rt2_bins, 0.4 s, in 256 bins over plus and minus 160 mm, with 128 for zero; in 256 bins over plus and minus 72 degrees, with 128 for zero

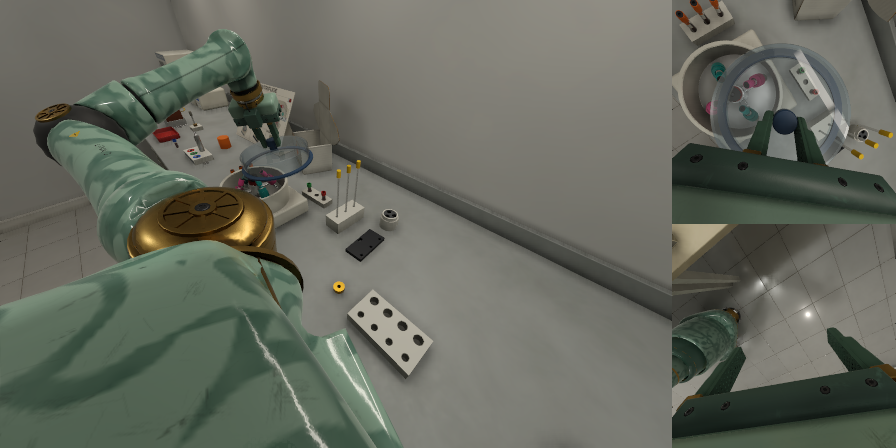R 198 -677 196, 0 0 -100, 0 -100 0, 110. L 218 710 267, 24 20 -95, 88 -46 13, 29. Base. Head 65 43. Camera 121 75 528, 31 66 -68, 91 -42 0

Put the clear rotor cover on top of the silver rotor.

0 128 128 128 128 128 128 0 78 162 106 134 137 159 211 128 128 128 128 128
